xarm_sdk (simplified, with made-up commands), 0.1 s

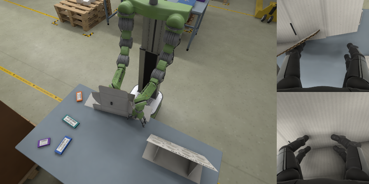R 586 -42 821, 20 1 -98, -3 100 0, 59, tips 18 -46 146, 18 29 145, -18 38 147, -18 -45 146. L 601 183 839, 12 -4 -99, -3 100 -4, 115, tips 18 74 147, 18 -57 153, -18 -73 146, -18 74 147. Base. Camera 1080 416 1959, -54 -25 -80, -46 89 2
right.set_servo_cartesian([585.9, -42.1, 820.8, 179.9, 11.8, -178.3])
right.set_gripper_position(397)
right.move_thumb(17.6, -45.6, 146.4)
right.move_index(18.4, 29.3, 145.1)
right.move_middle(-18.4, 37.6, 146.6)
right.move_ring(-18.4, -44.9, 146.3)
left.set_servo_cartesian([601.4, 182.6, 838.8, -177.6, 7.1, -178.2])
left.set_gripper_position(774)
left.move_thumb(18.4, 73.7, 147.0)
left.move_index(18.4, -57.1, 152.7)
left.move_middle(-18.4, -73.5, 146.3)
left.move_ring(-18.4, 74.0, 146.8)
base.move(0.0, 0.0, 0.0)

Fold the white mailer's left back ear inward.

right.set_servo_cartesian([589.7, -37.2, 807.9, 180.1, 11.8, -180.1])
right.set_gripper_position(554)
right.move_thumb(18.8, -39.5, 146.5)
right.move_index(18.4, 59.9, 147.6)
right.move_middle(-18.4, 50.6, 146.6)
right.move_ring(-18.4, -45.2, 146.3)
left.set_servo_cartesian([609.0, 149.7, 825.6, -180.1, 6.9, -181.4])
left.set_gripper_position(850)
left.move_thumb(18.4, 67.2, 147.0)
left.move_index(18.4, -70.6, 145.6)
left.move_middle(-18.4, -66.0, 146.8)
left.move_ring(-18.4, 67.0, 146.9)
